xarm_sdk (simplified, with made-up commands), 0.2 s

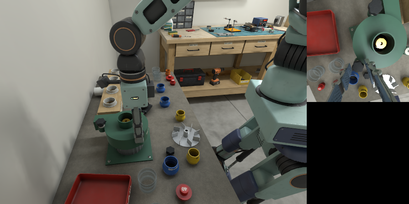R 482 212 148, 0 0 -100, 33 -95 0, 40. Base. Camera 356 551 505, 18 -80 -57, -98 -21 -2
arm.set_servo_cartesian([482.2, 211.9, 148.4, -179.7, 0.1, 19.1])
arm.set_gripper_position(248)
base.move(0.0, 0.0, 0.0)

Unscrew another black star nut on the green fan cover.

arm.set_servo_cartesian([482.4, 211.8, 148.4, -179.7, 0.1, 19.1])
arm.set_gripper_position(1)
base.move(0.0, -0.1, 0.0)
